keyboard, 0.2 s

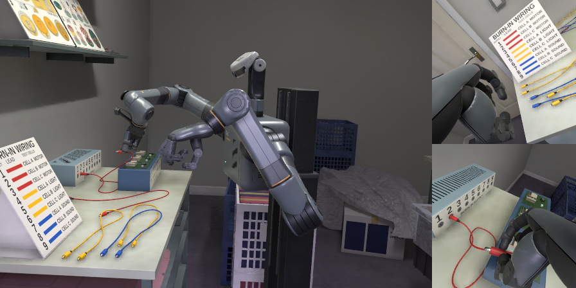R -357 333 1785, -35 93 -8, -6 7 100, 1, tips 18 31 108, 24 53 110, 6 45 63, -14 43 57. L -90 246 1133, -20 98 -3, 97 20 12, 10, tips 18 -28 107, 26 -65 109, 6 -44 75, -13 -40 67. Base. Camera 1307, 1 16 99, 100 -4 0

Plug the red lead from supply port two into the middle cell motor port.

R> s1 x1 L> a2 B 0 0 -0.1
